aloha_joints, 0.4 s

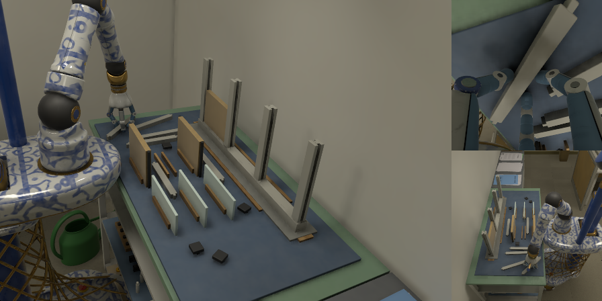R joints -49 32 5 118 -14 31 110, 317 306 27, 6 -6 -100, 70 -71 8, 34, tips 0 -29 147, 19 11 147, -21 12 147. Torso joints 584. Base. Camera -43 -1129 818, 43 74 -51, 89 -46 9
[-0.854, 0.561, 0.082, 2.060, -0.245, 0.547, 1.925, 0.24, 0.000, -0.029, 0.147, 0.019, 0.011, 0.147, -0.021, 0.012, 0.147, 0.584, 0.000, 0.000, 0.000]

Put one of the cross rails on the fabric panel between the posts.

[-0.858, 0.563, 0.080, 2.060, -0.248, 0.546, 1.928, 0.17, 0.000, -0.029, 0.147, 0.011, 0.006, 0.146, -0.015, 0.008, 0.147, 0.584, 0.000, 0.000, 0.000]
